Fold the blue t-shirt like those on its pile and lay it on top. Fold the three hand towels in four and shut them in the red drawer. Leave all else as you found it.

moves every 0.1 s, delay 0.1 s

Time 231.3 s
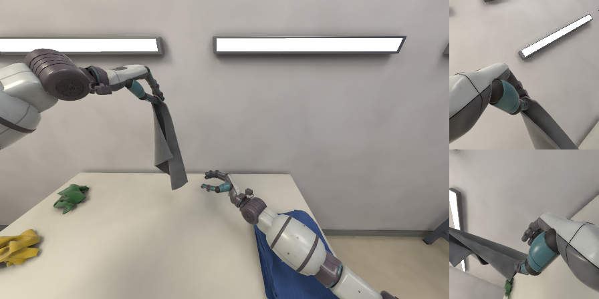C530 R480622389401492510510500599056t521519653i530597654m506596655e608640275 L438529397529574560468567433000t520451653i530436655m504438655e340549270 E500530

hold
hold
hold
hold
hold
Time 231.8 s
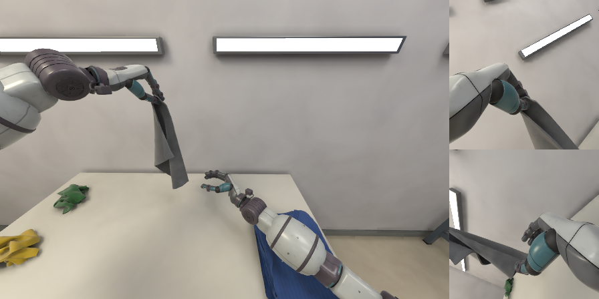C530 R480622389401492510510500599056t521519653i530597654m506596655e608640275 L438529397529574560468567433000t520451653i530436655m504438655e340549270 E500530

hold
hold
hold
hold
hold
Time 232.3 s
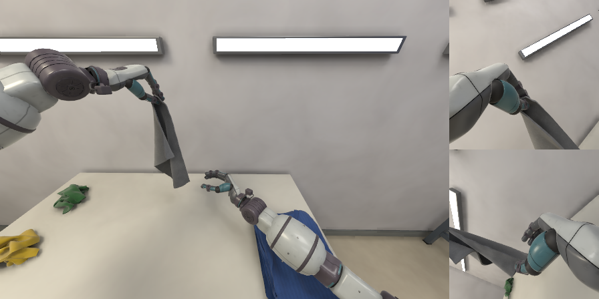C530 R480622389401492510510500599056t521519653i530597654m506596655e608640275 L438529397529574560468567433000t520451653i530436655m504438655e340549270 E500530

hold
hold
hold
hold
hold
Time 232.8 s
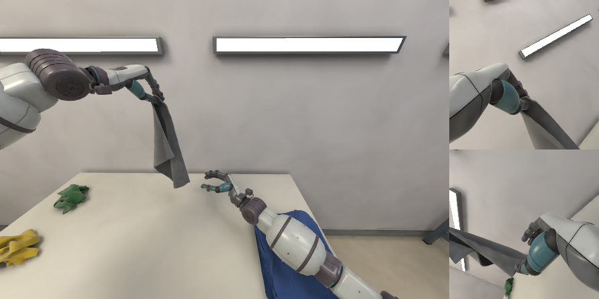C530 R480622389401492510510500599056t521519653i530597654m506596655e608640275 L438529397529574560468567433000t520451653i530436655m504438655e340549270 E500530

hold
hold
hold
hold
hold
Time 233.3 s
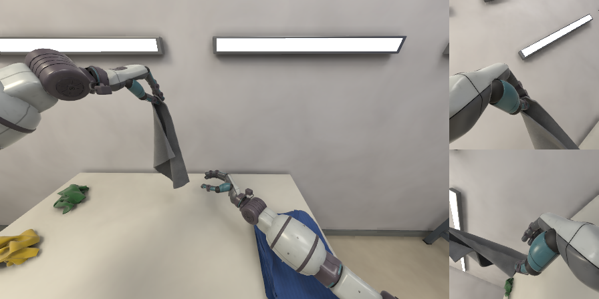C530 R480622389401492510510500599056t521519653i530597654m506596655e608640275 L438529397529574560468567433000t520451653i530436655m504438655e340549270 E500530

hold
hold
hold
hold
hold
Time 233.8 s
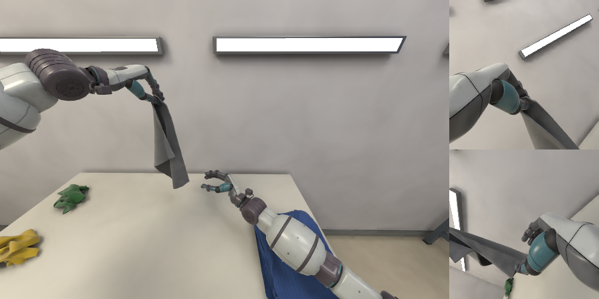C530 R480622389401492510510500599056t521519653i530597654m506596655e608640275 L438529397529574560468567433000t520451653i530436655m504438655e340549270 E500530

hold
hold
hold
hold
hold
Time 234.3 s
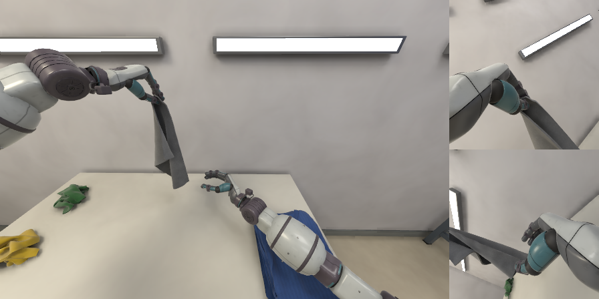C530 R480622389401492510510500599056t521519653i530597654m506596655e608640275 L438529397529574560468567433000t520451653i530436655m504438655e340549270 E500530

hold
hold
hold
hold
R496500501t500503500i500498501m500497500
R491500501t500506500i500496501m500494500
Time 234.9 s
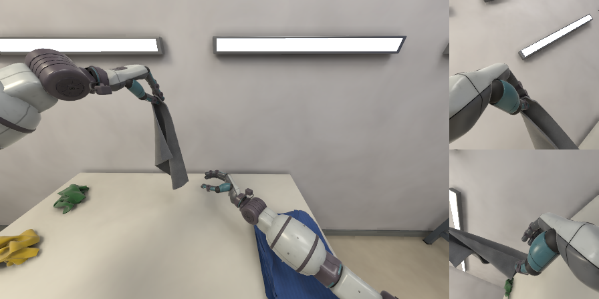C530 R480622389401492510510500599056t521519653i530597654m506596655e608640275 L438529397529574560468567433000t520451653i530436655m504438655e340549270 E500530

R486500501i500495500
R482500502t500505500i500494500m500495500
R480499502i500496499m500498499
R481499502t501511498i500491499m500496499
R481499502t500501500i500499500m500499500
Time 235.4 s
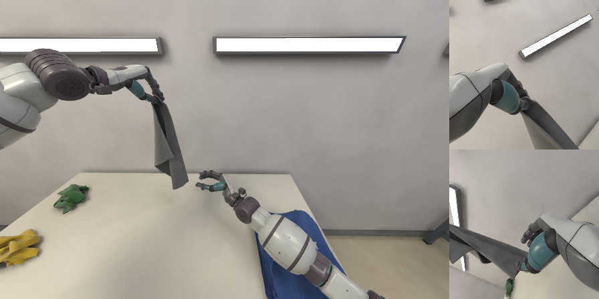C530 R472622390401492510510500600043t521526653i530590655m506589655e600643276 L438529397529574560468567433000t520451653i530436655m504438655e340549270 E500530

R481500502t500505499i500497500m500498500
R481500502500500500500t500496501i500503501m500501501
R481499502i500502500m500501500
R481499502
R481500502t500498500
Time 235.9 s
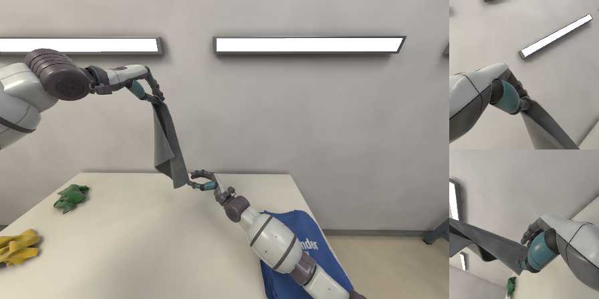C530 R462622391401491510510500600038t522529653i530588655m506588655e590647278 L438529397529574560468567433000t520451653i530436655m504438655e340549270 E500530

R484500502
R489499501
hold
R499500500
hold
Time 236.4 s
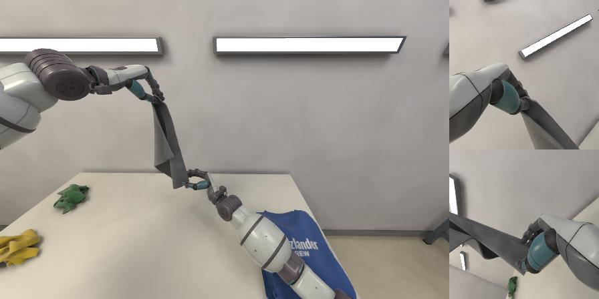C530 R455621391401492510510500600041t522527653i530588654m506589654e582649278 L438529397529574560468567433000t520451653i530436655m504438655e340549270 E500530

hold
hold
hold
hold
hold
